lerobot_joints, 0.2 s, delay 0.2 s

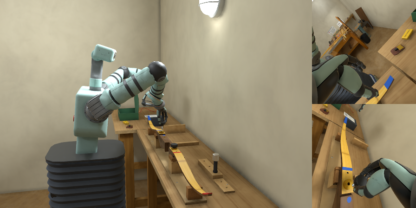R joints 127 42 -108 118 -118 38 -122, 413 51 178, 0 0 -100, 64 77 0, 26, tips 14 20 104, 18 58 105, 3 58 105. L joints 116 83 -120 78 -119 149 -54, 410 475 218, 1 0 -100, 100 -1 1, 58, tips 13 -4 105, 17 -74 105, 3 -75 106. Torso joints 249. Base. Camera 88 -1505 583, 18 97 -18, 98 -19 -1
{"right_j1.pos": 127.0, "right_j2.pos": 41.9, "right_j3.pos": -108.0, "right_j4.pos": 117.9, "right_j5.pos": -117.7, "right_j6.pos": 38.4, "right_j7.pos": -121.8, "right_grip.pos": 33, "right_thumb_x.pos": 13.7, "right_thumb_y.pos": 19.6, "right_thumb_z.pos": 104.1, "right_index_x.pos": 18.1, "right_index_y.pos": 58.4, "right_index_z.pos": 105.1, "right_middle_x.pos": 3.1, "right_middle_y.pos": 58.5, "right_middle_z.pos": 105.2, "left_j1.pos": 115.8, "left_j2.pos": 83.0, "left_j3.pos": -120.2, "left_j4.pos": 77.7, "left_j5.pos": -119.2, "left_j6.pos": 148.8, "left_j7.pos": -53.8, "left_grip.pos": 72, "left_thumb_x.pos": 13.0, "left_thumb_y.pos": -3.7, "left_thumb_z.pos": 104.6, "left_index_x.pos": 17.2, "left_index_y.pos": -74.1, "left_index_z.pos": 105.2, "left_middle_x.pos": 3.0, "left_middle_y.pos": -74.9, "left_middle_z.pos": 105.7, "t1.pos": 249.5, "forward.pos": 0.0, "left.pos": 0.0, "turn_left.pos": 0.0}

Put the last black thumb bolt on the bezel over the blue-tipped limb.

{"right_j1.pos": 126.3, "right_j2.pos": 40.8, "right_j3.pos": -107.9, "right_j4.pos": 117.7, "right_j5.pos": -119.5, "right_j6.pos": 38.6, "right_j7.pos": -120.5, "right_grip.pos": 14, "right_thumb_x.pos": 15.4, "right_thumb_y.pos": 38.7, "right_thumb_z.pos": 98.3, "right_index_x.pos": 16.8, "right_index_y.pos": 46.1, "right_index_z.pos": 101.0, "right_middle_x.pos": 3.6, "right_middle_y.pos": 50.3, "right_middle_z.pos": 102.4, "left_j1.pos": 115.8, "left_j2.pos": 83.0, "left_j3.pos": -120.2, "left_j4.pos": 77.7, "left_j5.pos": -119.2, "left_j6.pos": 148.8, "left_j7.pos": -53.8, "left_grip.pos": 72, "left_thumb_x.pos": 13.0, "left_thumb_y.pos": -3.7, "left_thumb_z.pos": 104.6, "left_index_x.pos": 17.2, "left_index_y.pos": -73.8, "left_index_z.pos": 105.1, "left_middle_x.pos": 3.0, "left_middle_y.pos": -75.0, "left_middle_z.pos": 105.7, "t1.pos": 249.5, "forward.pos": 0.0, "left.pos": 0.2, "turn_left.pos": 0.0}
